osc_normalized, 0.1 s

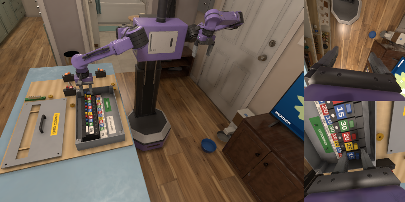R 261 -516 906, 1 0 -100, 1 -100 0, 39. L 301 197 1135, 0 0 -100, 0 100 0, 94. Base. Camera 1115 -430 1562, -70 28 -66, 30 95 9

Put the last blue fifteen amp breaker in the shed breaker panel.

[0.001, -0.002, -0.028, 0.000, 0.000, 0.000, 0.38, 0.000, 0.000, 0.000, 0.000, 0.000, 0.000, -1.00, 0.000, 0.000, 0.000]
